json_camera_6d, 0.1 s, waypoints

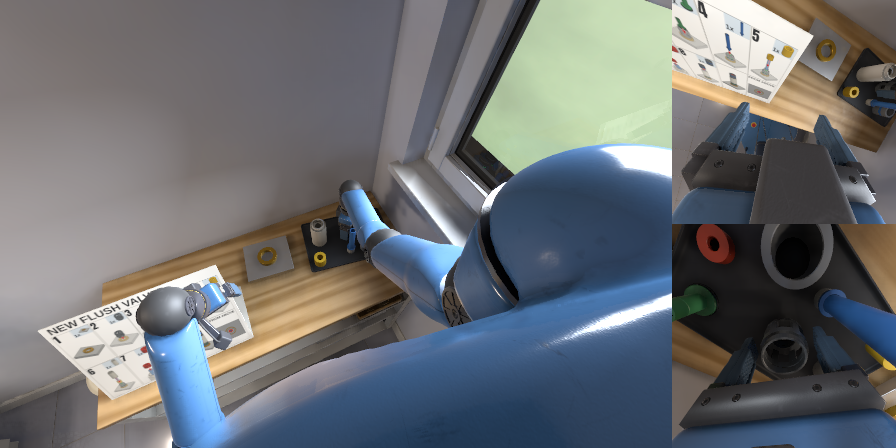R 48 16 1064, 0 55 83, -37 77 -52, 78. L -285 191 642, -8 24 97, 81 -55 20, 94. Base. Camera 944, 0 -55 -83
{"right": {"position": [0.048, 0.016, 1.064], "rotation": [0.930, 0.306, -0.201, -0.366, 0.774, -0.516], "gripper": 0.078}, "left": {"position": [-0.285, 0.191, 0.642], "rotation": [-0.580, -0.800, 0.152, 0.811, -0.550, 0.199], "gripper": 0.094}, "base": [0.000, 0.000, 0.000]}

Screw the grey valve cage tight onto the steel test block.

{"right": {"position": [0.048, 0.017, 1.065], "rotation": [0.927, 0.313, -0.206, -0.375, 0.772, -0.514], "gripper": 0.052}, "left": {"position": [-0.285, 0.190, 0.642], "rotation": [-0.580, -0.800, 0.152, 0.811, -0.550, 0.199], "gripper": 0.094}, "base": [0.000, 0.000, 0.000]}
